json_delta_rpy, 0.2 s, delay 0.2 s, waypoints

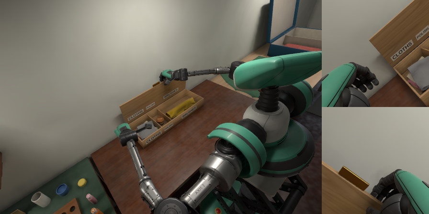R 704 -9 1070, 48 1 -88, 88 0 48, 15, tips 16 32 124, 21 63 125, 4 62 125, -13 63 122, -28 65 109. L 512 413 1028, 29 -5 -95, -94 16 -30, 49, tips 15 -14 124, 21 -79 125, 4 -79 125, -13 -79 121, -28 -82 109. Base. Camera -99 560 1692, 64 -40 -65, -63 -76 -15

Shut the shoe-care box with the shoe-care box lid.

{"right": {"position": {"x": -10.2, "y": -0.6, "z": -3.9}, "rotation": {"roll": 0.1, "pitch": 0.1, "yaw": 0.0}, "grip": 0.18, "thumb": {"thumb_x": -0.6, "thumb_y": -1.6, "thumb_z": 0.2}, "index": {"index_x": 0.0, "index_y": 0.4, "index_z": 0.4}, "middle": {"middle_x": 0.0, "middle_y": 1.2, "middle_z": 0.1}, "ring": {"ring_x": 1.0, "ring_y": 0.0, "ring_z": 0.0}, "little": {"little_x": 0.0, "little_y": 1.0, "little_z": 0.1}}, "left": {"position": {"x": -0.2, "y": -0.1, "z": 0.7}, "grip": 0.51, "thumb": {"thumb_x": 0.3, "thumb_y": -0.7, "thumb_z": 0.0}, "index": {"index_x": -0.1, "index_y": 0.3, "index_z": 0.0}, "middle": {"middle_x": 0.0, "middle_y": -0.1, "middle_z": 0.0}, "ring": {"ring_x": 0.1, "ring_y": 1.1, "ring_z": 0.1}, "little": {"little_x": 0.1, "little_y": -0.2, "little_z": 0.0}}, "base": {"forward": 0.1, "left": 0.8, "turn_left": 0.0}}
